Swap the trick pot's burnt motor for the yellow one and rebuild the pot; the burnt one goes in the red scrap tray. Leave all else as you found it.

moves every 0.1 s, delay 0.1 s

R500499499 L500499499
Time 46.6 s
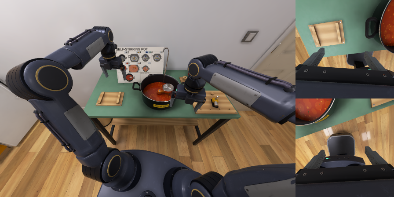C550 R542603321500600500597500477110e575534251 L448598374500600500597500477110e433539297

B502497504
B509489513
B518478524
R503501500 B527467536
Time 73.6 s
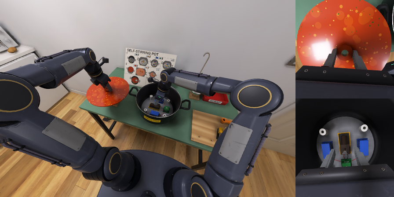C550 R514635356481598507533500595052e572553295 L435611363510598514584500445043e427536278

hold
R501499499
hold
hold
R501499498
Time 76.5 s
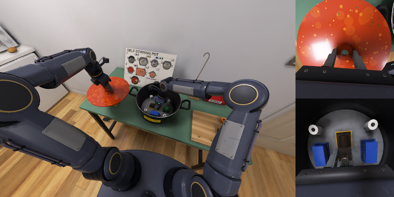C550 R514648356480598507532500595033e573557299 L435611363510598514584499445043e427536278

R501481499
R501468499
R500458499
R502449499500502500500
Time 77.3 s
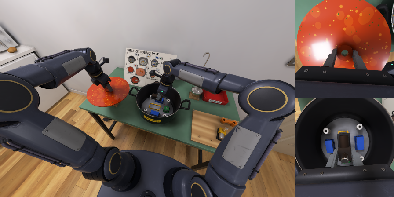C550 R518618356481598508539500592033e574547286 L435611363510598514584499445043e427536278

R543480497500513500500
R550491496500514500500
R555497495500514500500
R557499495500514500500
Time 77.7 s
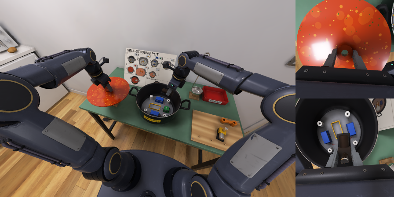C550 R537611355483598512557500582033e581543276 L435611363510598514584499445043e427536278

R557499496500514500500
R557499496500515500500
R556499496500515500500
R556500498500514500500
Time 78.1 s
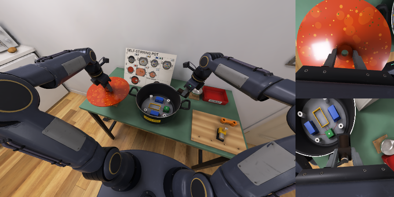C550 R561611353485598515573500569033e586542268 L435611363510598514584499445043e426536278

R557501502500514499500
R555503507500514499500
R556504511500515500500e513510508
R553506516500515500500e514513515
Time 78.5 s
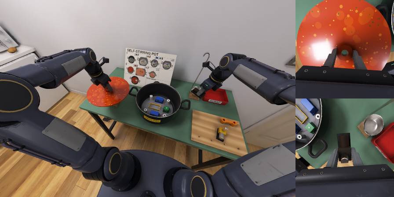C550 R585612355489598517586500552033e591544268 L435611363510598514584500445043e426536278

R551507521501515499500
R547509526501514499500
R544511529500514500500
R543515532500515500500
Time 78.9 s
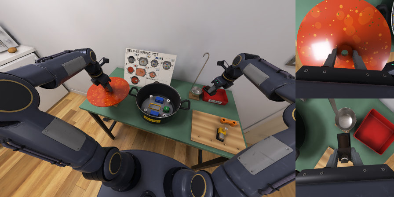C550 R604615364493598519594500535033e595550275 L435611363510598514584500445043e426536278

R539520531501514499500
R531527525501513499500
R524532518501512500500
R513530510501510500500
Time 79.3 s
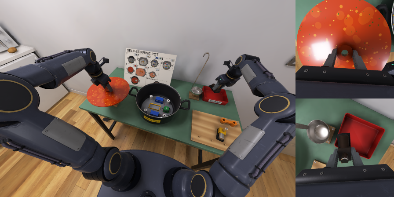C550 R622626377498598520599500512033e598566292 L435611363510598514584500445043e426536278

R505525504501508499500
R500513500
R499504499500501500500
hold
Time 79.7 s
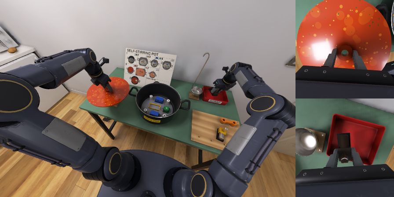C550 R625635379500598521600499503033e599568293 L435611363510598514584500445043e426536278

hold
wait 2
R499498500
hold
hold
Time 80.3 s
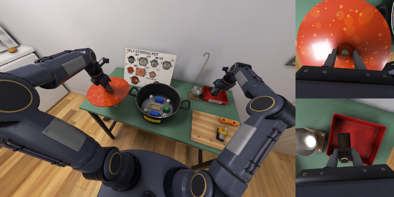C550 R624635379500598521600500503033e599569294 L435611363510598514584500445043e426536278

hold
R499511499
R499522499
R500527499
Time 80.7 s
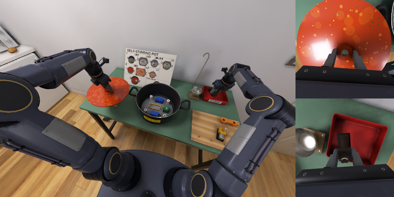C550 R624640379500598520600500503033e599570294 L435611363510598514584500445043e426536278

R500524499
R499519499
R500513499
hold
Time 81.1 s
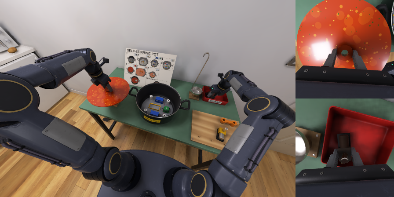C550 R624649380500598521600500503033e600572295 L435611363510598514584500445043e426536278

R500501498
hold
hold
R500499499500500500519
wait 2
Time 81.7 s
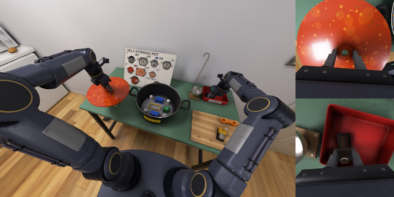C550 R624650379500598521600500503033e601572295 L435611363510598514584500445043e426536278

hold
hold
hold
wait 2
R499486499
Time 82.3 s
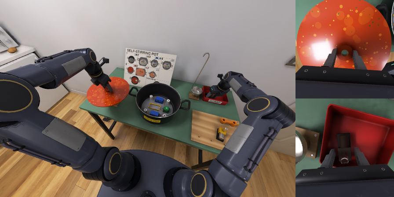C550 R624650379500598521600500503052e601572295 L435611363510598514584500445043e426536278

R499471499500501500500
R500459498500502500500
R499457493499504500500
R497462481498506500500
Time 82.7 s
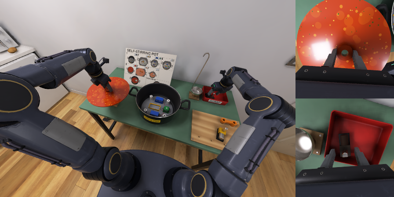C550 R624637379500598520600500501052e598567293 L435611363510598514584500445043e426536278

R494474468497508500500
R492486456496510501500
R491495448495511501500
R490500444495511501500
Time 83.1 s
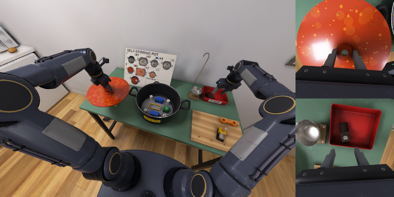C550 R622628364502599516599500488052e596554280 L435611363510599514584500445043e426536278

R489502442496512501500
R489504444496512501500
R490504445495511502500
R490504443495511502500
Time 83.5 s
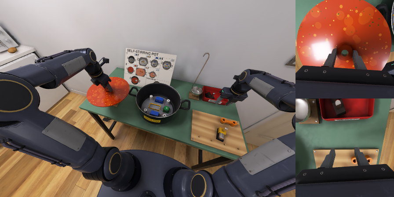C550 R618629344503599510596500473052e593545267 L435611363510599514584500445043e426536278

R490503444495511502500
R490503446496511502500
R490503448496511502500
R492502458497509502500
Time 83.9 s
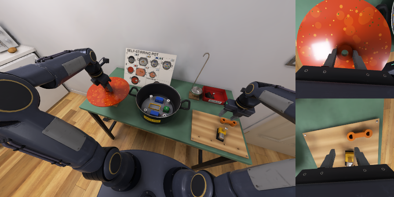C550 R613631317502600503589500455052e586537247 L435611363510599514584500445043e426536278

R494501471498506501500
R497501485498503501500
hold
R500500499
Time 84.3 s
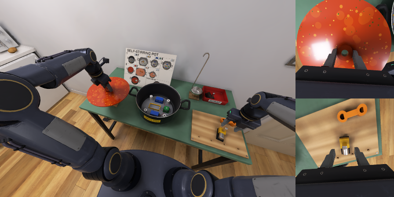C550 R610632307500600500586500448052e584536243 L435611363510598514584500445043e426536279

R500499499
R500501499
R500511499
R499523499500499500500
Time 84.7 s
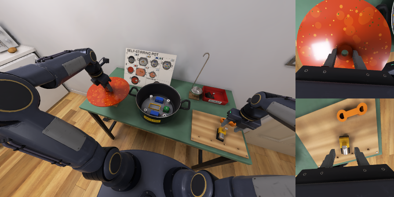C550 R611632307500600500586500448052e584536243 L435611363510598514584500445043e426536278

R499529499
R499530499
R500524499
R500516499
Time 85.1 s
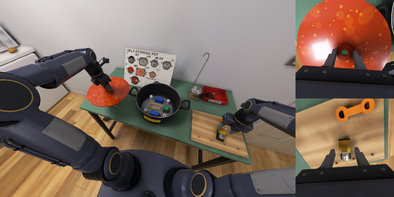C550 R610645307500600500586500449052e588539250 L435611363510598514584500445043e426536278

R500508499
hold
hold
R500499499500500500469
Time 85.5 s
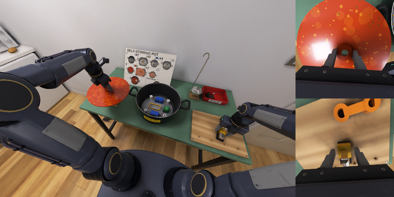C550 R610648307500600500586500449052e589539251 L435611363510598514584500445043e426536278

hold
hold
hold
hold
hold
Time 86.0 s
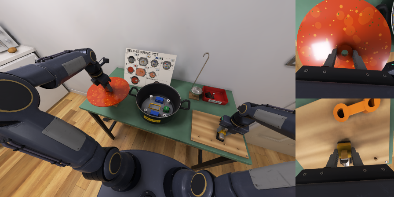C550 R610648307500600500586500449033e589539251 L435611363510598514584500445043e426536278

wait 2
R499489500
R499478500
R500465500501504500500
R499457500500508500500
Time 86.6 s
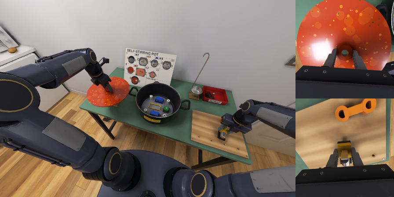C550 R610640307500600500585500447033e586537246 L435611363510599514584500445043e426536278

R494457502500510500500
R489462504500510500500
R482465508500511500500
R476469512500511500500
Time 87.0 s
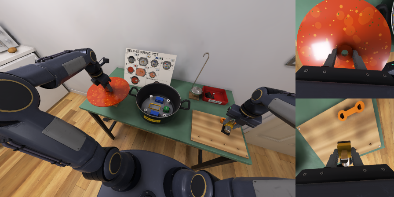C550 R606623309500600500576500435033e582536240 L435611363510598514584500445043e426536278

R467473516500512500500
R462479518500512500500
R457484521500513500500
R454488522500514501500
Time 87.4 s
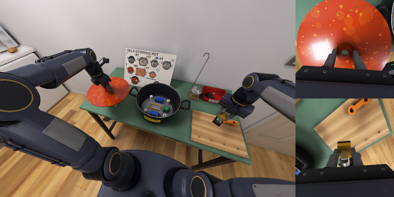C550 R590614317501600500563499422033e582535242 L435611363510598514584500445043e426536278

R452491523500515501500
R453494523500514500500
R453497522500514500500e500504528
R453499523501514501500
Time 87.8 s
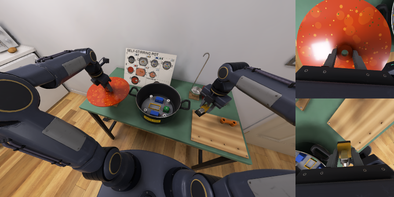C550 R570611327501600499545499411033e582536252 L435611363510598514584500445043e426536278

R452500523501514501500
R451499523500514500500
R453499523500514500500
R453499523501514501500
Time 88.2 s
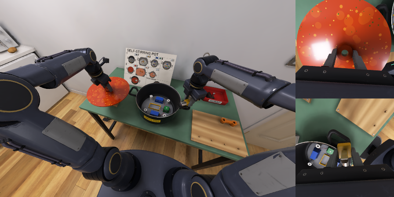C550 R549611338501600499525499403033e577538267 L435611363510598514584500445043e427536278

R453499522501514501500
R453499522500514500500
R454502523500514500500
R455506522501514501500
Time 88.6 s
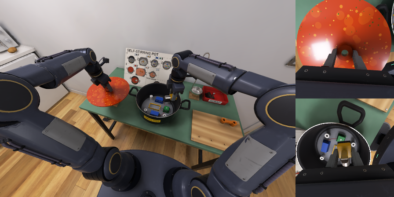C550 R529611348500600499505499400033e567541281 L435611363510598514584500445043e427536278

R462514518501513501500
R471523514501512500500
R479536510501512500500e485513521
R487544506500513500500
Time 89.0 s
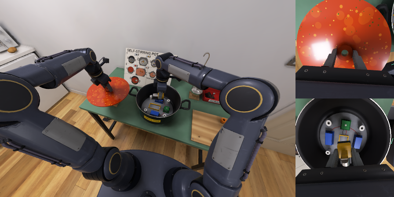C550 R515622355500600500486500401033e557547291 L435611363510598514584500445043e427536278

R495547502500513501500
R499546499501512501500
R501535498501508500500
R501524498500504500500
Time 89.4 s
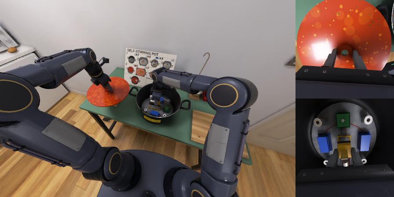C550 R514641356500600500469500405033e554551296 L435611363510598514584499445043e427536278

R501511499
hold
hold
hold
hold
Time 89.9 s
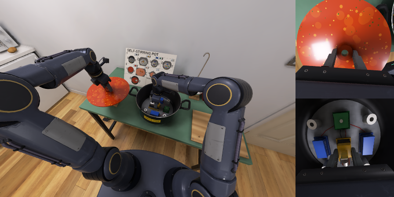C550 R514644356500600500468500405033e554552297 L435611363510598514584499445043e427536278

hold
R502499499
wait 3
R500500499
R501502500
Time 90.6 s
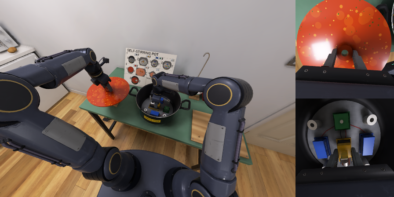C550 R514644356500600500468500405033e554552297 L435611363510598514584499445043e427536278

R501504500
R501505499501501501500
R501504499
R501504499
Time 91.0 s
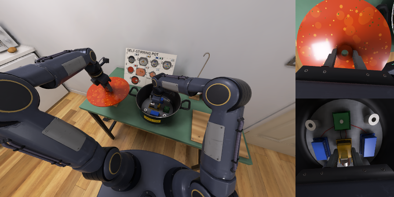C550 R514646356499600500468500405033e554552298 L435611363510598514584499445043e427536278

R501505499
R501505499
R501503499
hold
